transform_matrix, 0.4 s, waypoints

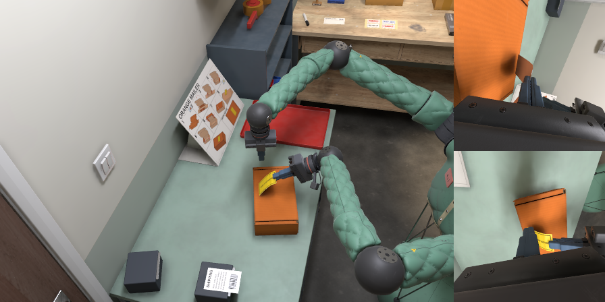R 834 -109 197, 0 0 -100, -100 -1 0, 0. L 781 -44 157, 91 1 -42, 42 1 91, 0. Base. Camera 817 922 1320, 10 -69 -72, -99 -4 -10
right matrix: 0.010 -1.000 -0.005 0.834 -1.000 -0.010 0.001 -0.109 -0.001 0.005 -1.000 0.197; gripper: 0.000
left matrix: -0.012 0.421 0.907 0.781 1.000 0.007 0.010 -0.044 -0.002 0.907 -0.421 0.157; gripper: 0.000
base: 0.000 0.000 0.000

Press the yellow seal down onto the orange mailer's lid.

right matrix: 0.010 -1.000 -0.005 0.819 -1.000 -0.010 0.001 -0.079 -0.001 0.005 -1.000 0.160
left matrix: -0.014 0.423 0.906 0.758 1.000 0.007 0.012 -0.045 -0.002 0.906 -0.423 0.132; gripper: 0.002
